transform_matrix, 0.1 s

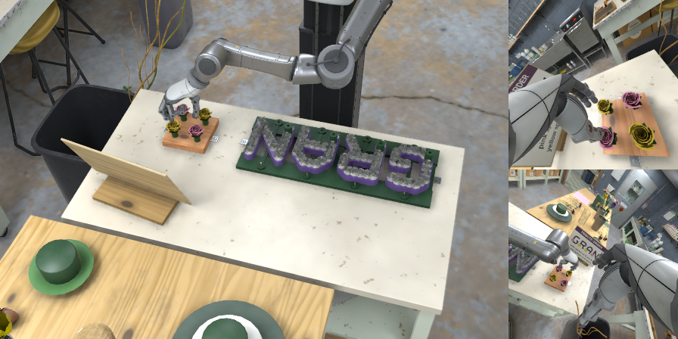R 384 -302 468, 0 0 -100, 100 0 0, 104, tips 9 -10 133, 25 112 135, 7 113 135, -11 113 131. L 594 -244 121, 1 2 -100, -45 89 1, 53, tips 13 -16 134, 26 -85 136, 7 -86 135, -11 -43 71. Base. Camera 1744 552 1460, -58 -29 -76, -39 92 -5
right matrix: 0.000 1.000 -0.002 0.384 1.000 0.000 -0.001 -0.302 -0.001 -0.002 -1.000 0.468; gripper: 0.104; thumb: 0.009 -0.010 0.133; index: 0.025 0.112 0.135; middle: 0.007 0.113 0.135; ring: -0.011 0.113 0.131
left matrix: -0.893 -0.451 0.013 0.594 -0.450 0.893 0.018 -0.244 -0.020 0.010 -1.000 0.121; gripper: 0.053; thumb: 0.013 -0.016 0.134; index: 0.026 -0.085 0.136; middle: 0.007 -0.086 0.135; ring: -0.011 -0.043 0.071
base: 0.000 0.000 0.000

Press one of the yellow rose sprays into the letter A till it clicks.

right matrix: 0.000 1.000 -0.001 0.384 1.000 0.000 0.001 -0.302 0.001 -0.001 -1.000 0.468
left matrix: -0.863 -0.504 0.010 0.601 -0.504 0.864 0.001 -0.275 -0.009 -0.004 -1.000 0.113; gripper: 0.054; ring: -0.011 -0.043 0.070
